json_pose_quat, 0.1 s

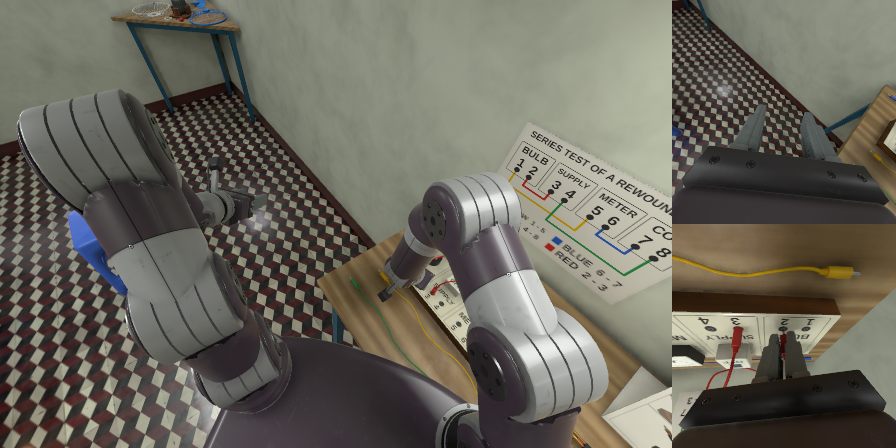R 436 -81 68, 50 -25 -83, 43 90 -2, 11. L 414 377 249, 80 -1 -61, -1 -100 0, 50. Base. Camera 12 24 781, 58 18 -80, 31 -95 0
{"right": {"position": [0.436, -0.081, 0.068], "rotation": [0.281, 0.206, 0.934, -0.074], "gripper": 0.011}, "left": {"position": [0.414, 0.377, 0.249], "rotation": [0.003, 0.896, -0.002, 0.444], "gripper": 0.050}, "base": [0.000, 0.000, 0.000]}

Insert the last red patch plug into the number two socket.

{"right": {"position": [0.436, -0.081, 0.061], "rotation": [0.280, 0.205, 0.935, -0.073], "gripper": 0.000}, "left": {"rotation": [0.002, 0.896, -0.003, 0.444]}}
